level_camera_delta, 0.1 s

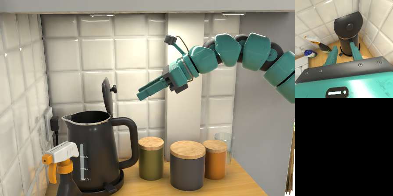R -13 200 765, -86 51 6, 7 0 100, 40. Camera 489, 0 27 96, 100 1 0

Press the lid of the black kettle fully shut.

R485479517499499506500
